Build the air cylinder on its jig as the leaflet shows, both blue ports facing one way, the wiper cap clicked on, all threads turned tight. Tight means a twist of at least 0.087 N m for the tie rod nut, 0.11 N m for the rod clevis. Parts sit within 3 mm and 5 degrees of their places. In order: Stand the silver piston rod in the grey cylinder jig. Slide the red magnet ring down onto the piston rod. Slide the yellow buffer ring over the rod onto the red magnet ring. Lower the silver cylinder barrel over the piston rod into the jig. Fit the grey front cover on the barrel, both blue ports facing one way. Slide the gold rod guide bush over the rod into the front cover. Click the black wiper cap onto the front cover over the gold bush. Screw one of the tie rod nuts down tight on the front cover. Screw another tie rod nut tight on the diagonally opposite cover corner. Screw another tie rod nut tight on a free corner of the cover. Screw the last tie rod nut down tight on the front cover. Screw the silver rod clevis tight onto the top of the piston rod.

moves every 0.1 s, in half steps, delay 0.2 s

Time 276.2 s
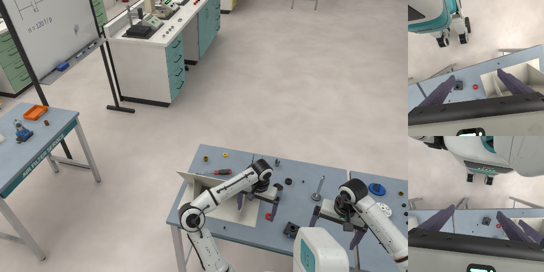C541 R608746387500600500410500543128e642709327 L549769431500600500410500543128e485723397

hold
R500496500 L500496500
R500488500e500488500 L500488500e500488500
R500476500e500474500 L500476500e500474500
R500464500e500464500 L500464500e500464500
R500456500e498460501 L500456500e502460500
R500450500e497460503 L500450500e502456499
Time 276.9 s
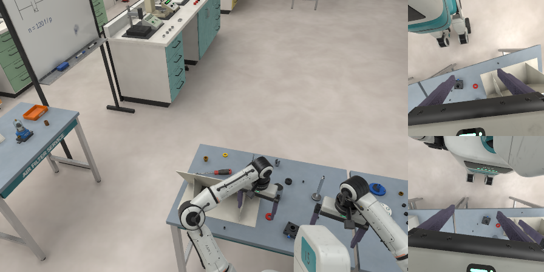C541 R608742387500600500410500543128e642706327 L549765431500600500410500543128e486720397

R500454500e500460502 L500454500e502458499
R500460500e500460500 L500460500e500460500
R500462500e500460500 L500462500e500460500
R500460500e500460500 L500460500e500460500
R500460500e500460500 L500460500e500460500
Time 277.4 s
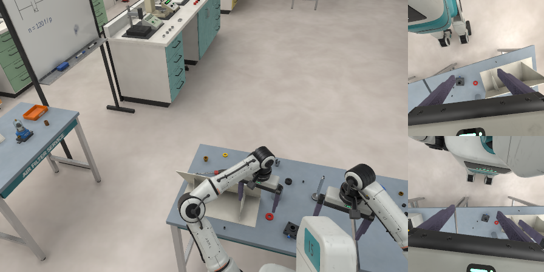C541 R608729387500600500410500543128e641695328 L549752431500600500410500543128e486709397

R500460500e500460500 L500460500e500460500
R500460500e500460500 L500460500e500460500
R500462500e500460500 L500462500e500460500
R500464500e500460498 L500464500e500462500
R500462500e500460498 L500462500e500462500
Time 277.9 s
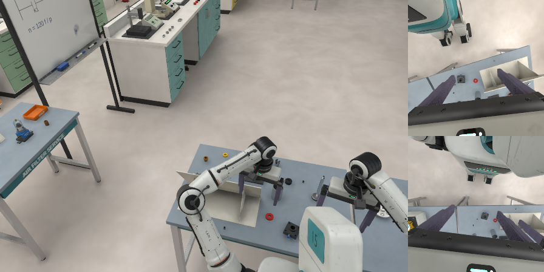C541 R607718387500600500410500543128e641683328 L549741431500600500410500543128e486698397

R500460500e502460500 L500460500e500460500
R500460500e502460500 L500460500e500460500
R500464500e502460499 L500464500e498462501
R500474500e505460495 L500474500e495464503
R500486500e503476497 L500486500e498478501
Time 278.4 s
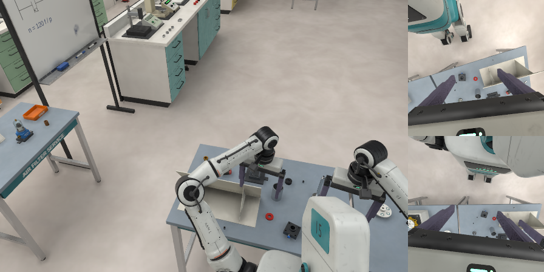C541 R607707387500600500410500543128e641672328 L549730431500600500410500543128e486686397

hold
hold
hold
hold
L500500500
B500500505
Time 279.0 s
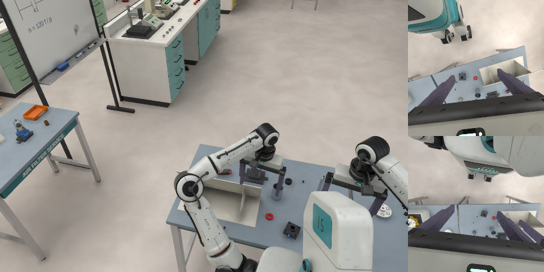C541 R607705387500600500410500543128e642667327 L549727431500600500410500543128e486682397

B500500514
B500500524
B500500534
L498500500 B500500543
B500500551
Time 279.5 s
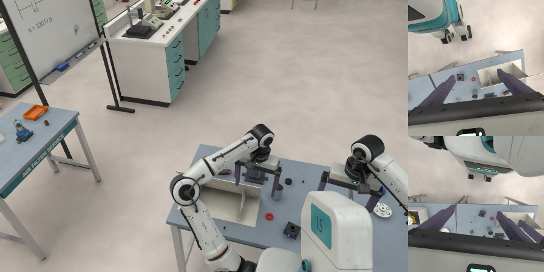C541 R604705389500600500408500538128e641667330 L543727430500600500408500538128e483682394

L498498500 B500500557
R498500501 B500500564
B500500569
L498500500 B500500573
B500500576
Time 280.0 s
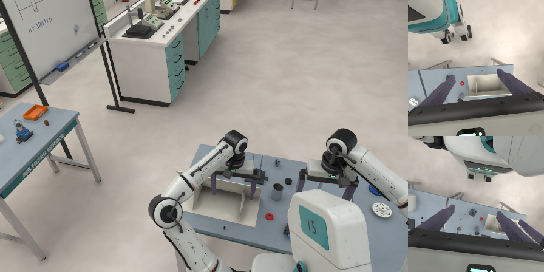C541 R586705396500600500401500515128e637667349 L517727420500600500401500514128e467682369

B500500578
B500500578
B500500577
B500500575
B500500571
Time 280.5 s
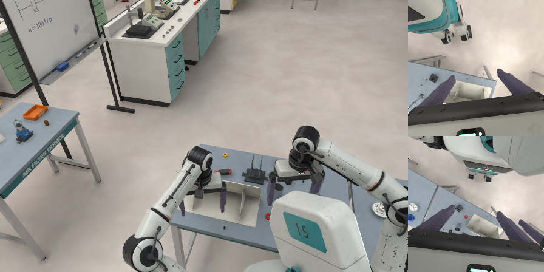C541 R563705398500600500401500484128e625667368 L490727401500600500401500484128e457682337

B500500566
B500500560
B500500554
B500500546
L501500502 B500500537
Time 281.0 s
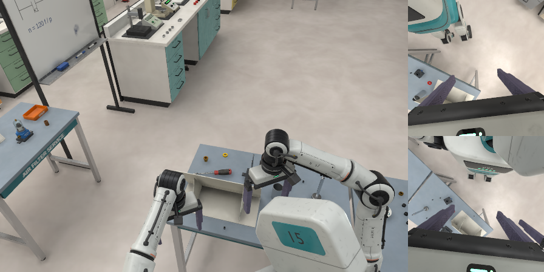C541 R546705395500600500407500462128e615667379 L475727381500600500407500462128e456682314

R502500500 B500500528
B500500519
B500500509
hold
hold
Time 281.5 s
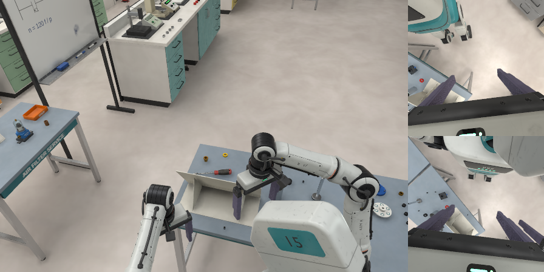C541 R538705392500600500412500452128e607667385 L468727370500600500412500452128e459682299

R496528516500504500500e505508524
R490558533502508500500e507514541
R484584550502512500500e507514541
R482600560504514501460e504522554
R479608563504514501460
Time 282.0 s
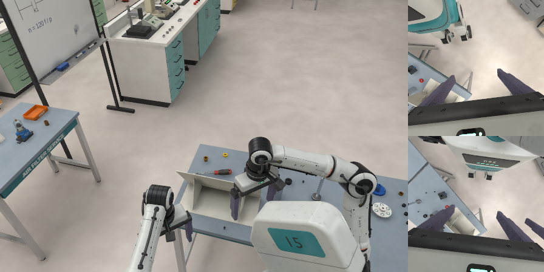C541 R537713397500600501410500456128e608669390 L469727370500600500412500452128e459682299

R478608567504516501460
R478608569506516501500
R478608569506514501460e480524534
R480608567504516501460e474524531
R480608567506516501460e470530532
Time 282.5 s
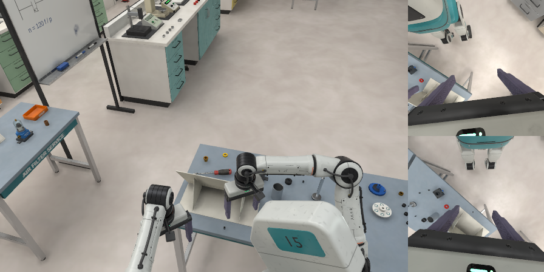C541 R531744415500600504405502470090e606676403 L468727370500600500412500452128e459682299

R480608569506514501460e467536536
R480608567506514501470e468550548
R478608567505516503500e473568562
R478610567505516503500e474576558
R479610565505516503500e472580551
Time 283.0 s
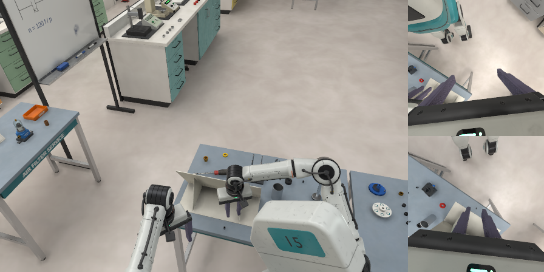C541 R525777436501600508401502485034e596690418 L468727370500600500412500452128e459682299

R479610563505514503500e473584545
R482612560505514503500e473586539
R483614556505514503500e472588531
R485608546505514503500e474584523
R490594533506512501500e476570513
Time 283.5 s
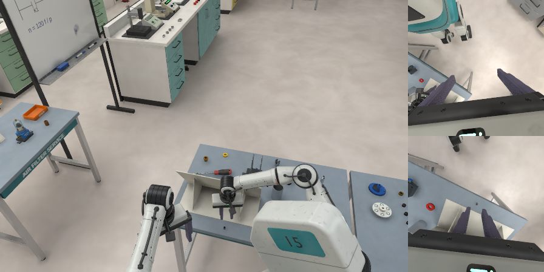C541 R520806451501599511400501498034e589709428 L469727370500600500412500452128e459682299

R494566519504506501500
R496540507
R499522504501502502500e503522507
R500514502e506520508
Re503508503
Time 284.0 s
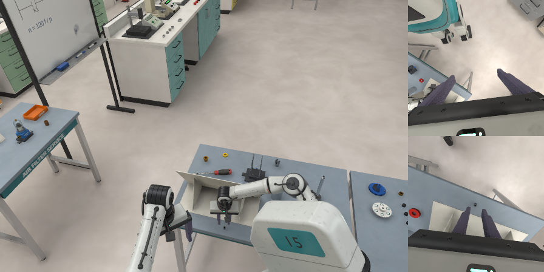C541 R518826457501599514400500506034e584727432 L468727370500600500412500452128e459682299

hold
hold
hold
R502524499500504500500
R505546497500508500500
R505546497
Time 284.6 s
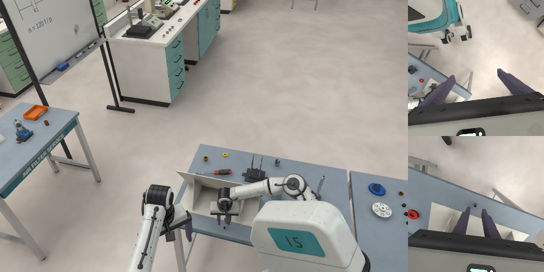C541 R519827457500599514400500506034e585728433 L469727370500600500412500452128e459682299

R502530500500502500466
R500518500
R500512500
hold
hold
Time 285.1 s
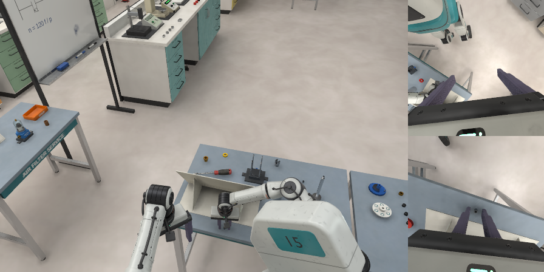C541 R519836457501599514400500510034e583734433 L469727370500600500412500452128e459682299

hold
hold
hold
R500480500
R502456499
R511428488
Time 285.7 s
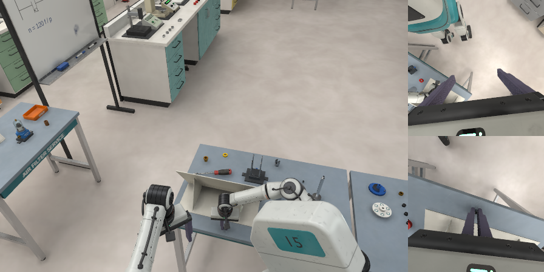C541 R519837457501599514400500510009e583733433 L468727370500600500412500452128e459682299

R521408478
R532398468
R542400458
R550404452
R553406449499502498500e557430484
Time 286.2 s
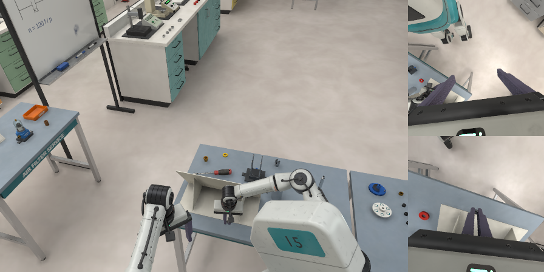C541 R524816452500599515400499510009e592720433 L468727370500600500412500452128e459682299

R551408448e556436480
R548414452e554448480
R540432462e543462481
R526450475
R513474487
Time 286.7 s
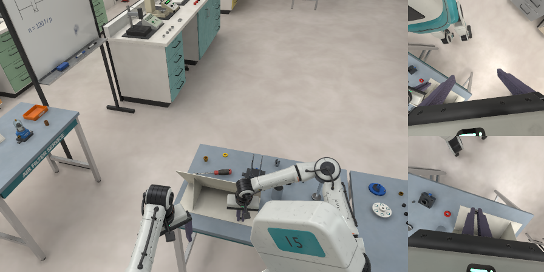C541 R538789438501599515401499510009e611700428 L469727370500600500412500452128e459682299

hold
hold
hold
R502500500 B500500502
B500500508
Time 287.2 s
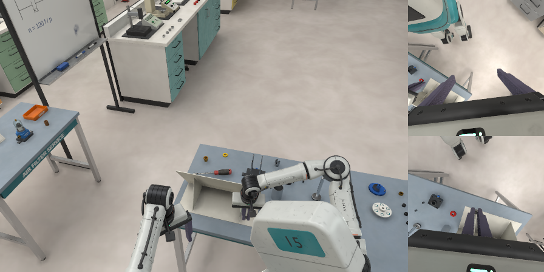C541 R541784436501599514401500510009e613699427 L468727370500600500412500452128e459682299

B500500515
B501500523
R498500500 B501500531
B501500538
L499500498 B501500544
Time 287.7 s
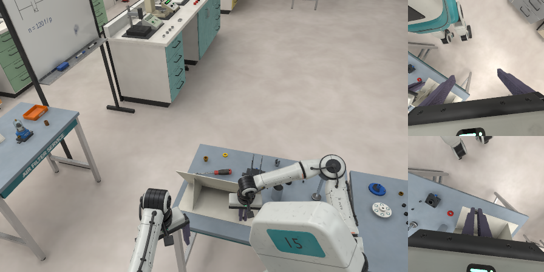C541 R536784434501599514400500506009e608699429 L467727366500600500415500448128e460682294

B502500551
R498500500 B502500557
B502500562
B502500567
B502500571
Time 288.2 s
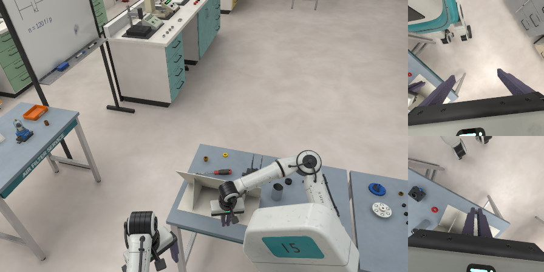C541 R515784427498599514401500488009e587699435 L460727347500600500426500433128e466682276

L500500498 B502500574
B502500577
B503501579
R500500498 B503501581
R499500498500498502500 B502500581
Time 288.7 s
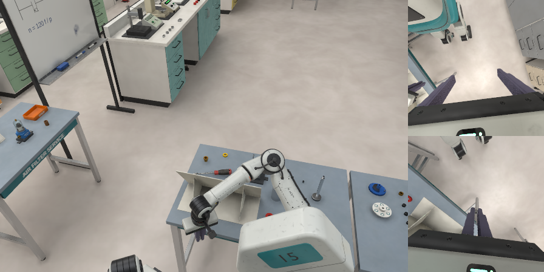C541 R488784410495599513408500461009e554699437 L456727317500600500447500415128e482682250

B502500581
B502500579
B502500578
B502500575
B503500572
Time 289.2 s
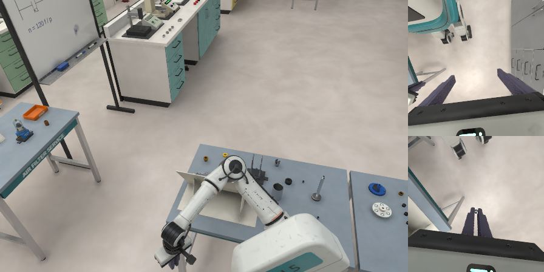C541 R463784381490599510425500434009e519699428 L463727284500600500476500403128e508682228

B502500568
R500500502 B502500563
B502500558
B502500552
L498500501 B501500546
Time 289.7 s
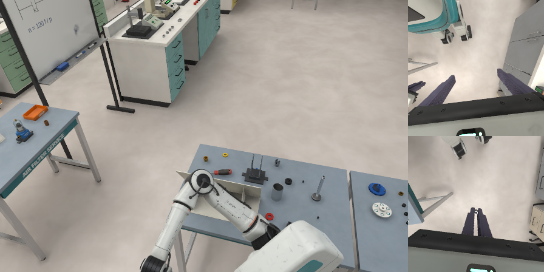C541 R451784352488599507446500416009e491699412 L476727257500600500503500400128e535682216

B501500539
B501500532
R500500502 B501500525
L500500502 B500500517
R501500502500502500500 L500500502 B500500509
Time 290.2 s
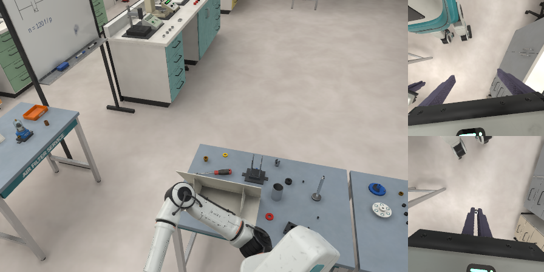C541 R447784331487599505462500408009e475699397 L488727243500600500521500402128e555682213

R501500502
B503500498
B506500495
B510500493
B513500491
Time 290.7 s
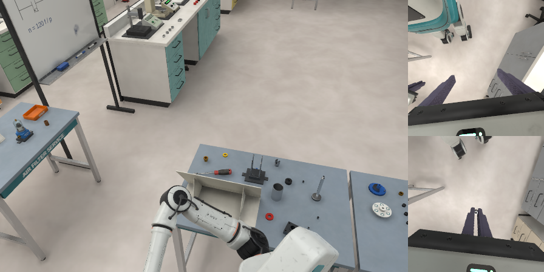C541 R446784329487599505463499407009e474699396 L490727241500600500523500403128e556682213

B516500489
B519500486
B523500484
B526500482
B529499479
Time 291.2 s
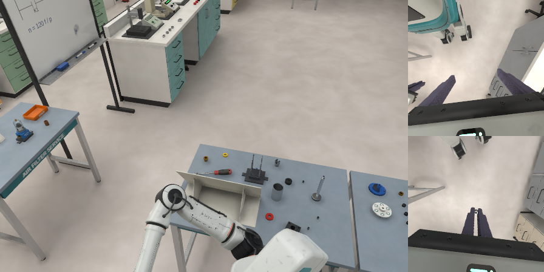C541 R439784332487599505459499409009e469699398 L479727243500600500519500402128e544682212

L498500501 B532499477
R500500502 B535499475
B537499473
B540499471
B543499469
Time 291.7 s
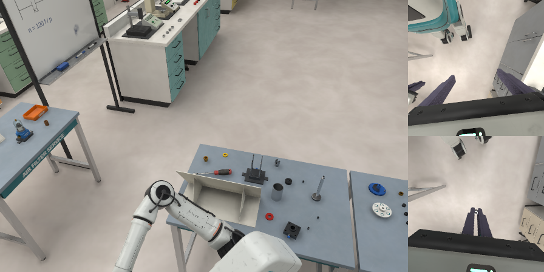C541 R423784339487599506452499412009e459699402 L456727247500600500511500401128e518682211

B546499467
B549498465
B551498463
B553498461
B556498460
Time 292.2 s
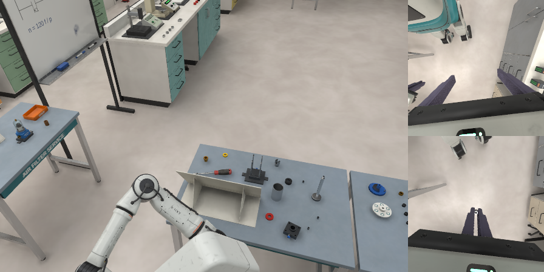C541 R402784352488599508441499419009e445699411 L423727257500600500498500400128e479682213

B558498458
B560498457
B562498455
R500500502 B564497454
B565497453
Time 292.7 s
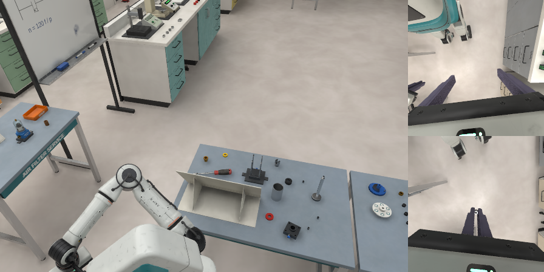C541 R377784372490599510429499429009e429699423 L382727275500600500483500402128e432682223

B566497452
B568497451
B570497450
R500502500500500498500 B571497449
B571496448
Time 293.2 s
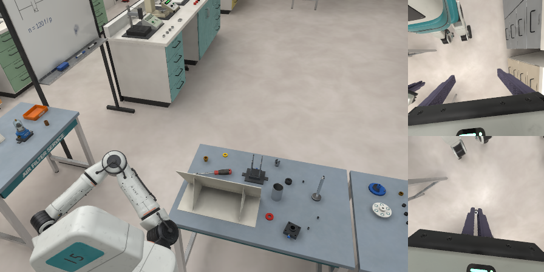C541 R353784401492599511417499444009e413699441 L340727304500600500465500406128e379682244

B572496447
B573496447
B574497447
B574497447
B574496446
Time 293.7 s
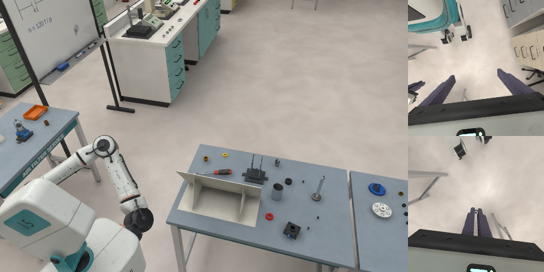C541 R331784440495599513407500463009e398699469 L297727349500600500445500417128e316682286

B575496446
R501500502 B575496446
B574496446
B574497447
B573497447
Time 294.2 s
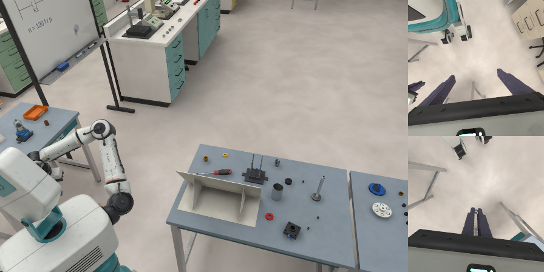C541 R320784477498599514402500482009e391699490 L269727394500600500430500429128e280682323

B573496447
B572496448
B571497449
B570497449
B569497450
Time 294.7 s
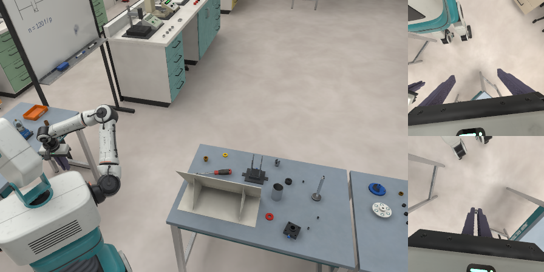C541 R316784519500599514400500502009e388699516 L249727448500600500417500445128e245682376

B568497451
B566497452
B564497454
B563498455
B561498456
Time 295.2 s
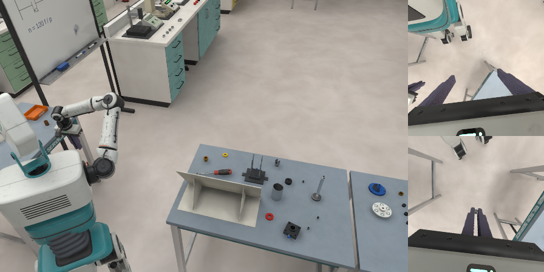C541 R320784557503599513402500521009e390699541 L240727501500600500408500462128e223682431

B559498457
B557498459
B554498461
B552498462
B550498464
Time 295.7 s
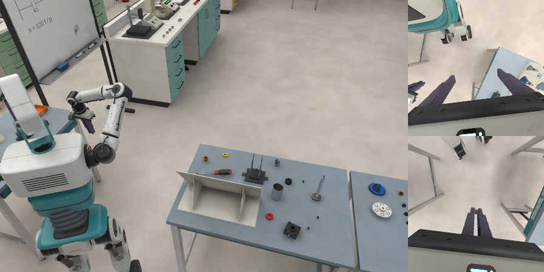C541 R329784590505599513407500538009e396699562 L242727548500600500402500478128e213682482

B548498466
B545499468
B542499470
B539499471
B536499473
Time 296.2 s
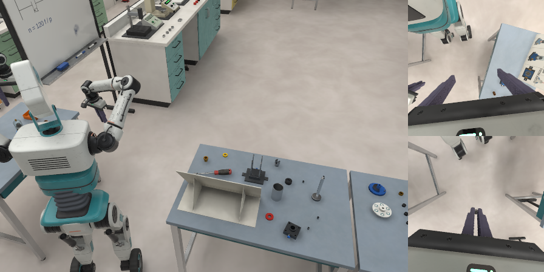C541 R341784616507599512413500550009e404699579 L249727586500600500400500491128e211682524

B533499476
B530499479
B527500480
B524500482
R498500500 L499500498 B521500485
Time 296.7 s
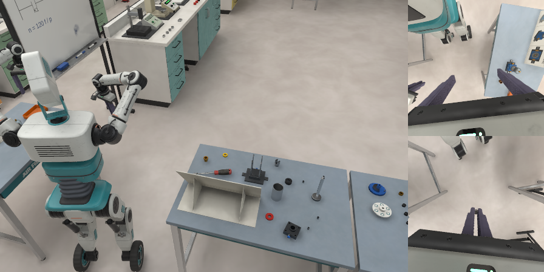C541 R352784633508599511419500558009e410699590 L257727612500600500400500501128e213682555

B518500488
B515500490
B511500492
B508500494
B505500496
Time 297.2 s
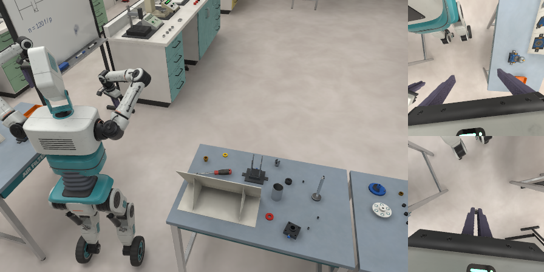C541 R358784642509599511422500563009e414699596 L262727626500600500400500507128e215682572

hold
hold
hold
hold
hold
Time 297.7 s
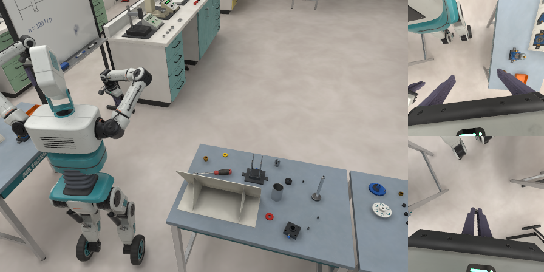C541 R360784644509599510423500564009e415699597 L263727629500600500400500508128e216682575

hold
B502500499
B506500496
B510500494
B513500492
B516500490
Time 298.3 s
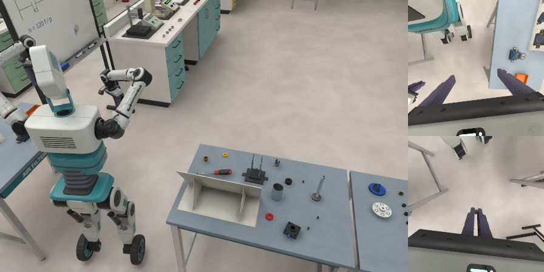C541 R361784644509599511423500564009e416699597 L264727630500600500400500509128e216682577

B520500488
B523500485
B526499483
B529499481
B533499480
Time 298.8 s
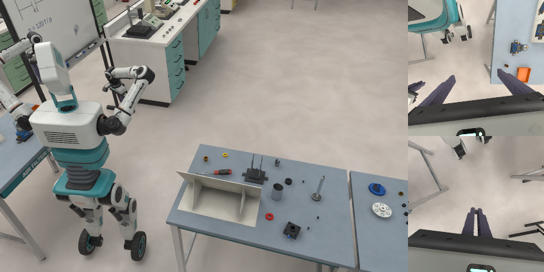C541 R366784652509599510426500567009e419699603 L269727642500600500401500513128e219682591

B536500478
B539499476
B542499473
B545499472
R502500500 B547499470
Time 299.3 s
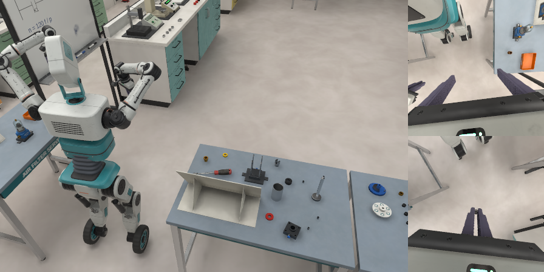C541 R378784667510599509432500573009e427699613 L281727665500600500402500521128e227682618

B550498468
L502500500 B553498467
B555498466
B557498464
B560498462
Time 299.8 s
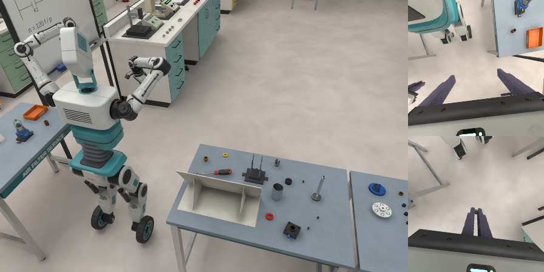C541 R398784685511599508441500581009e440699627 L301727695500600500405500533128e241682655

B562498461
R502502500 B563498460
B565498459
B567497458
B569497457
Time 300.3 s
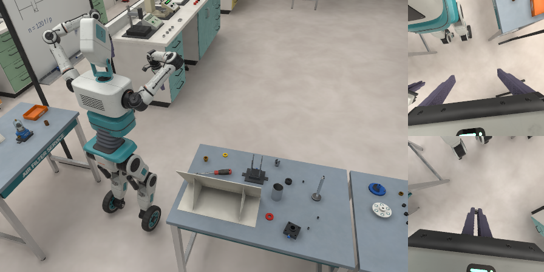C541 R425784706512599506454500589009e457699641 L330727730500600500411500546128e265682699

B570497456
B571497455
B571497455
B572497455
B573497454
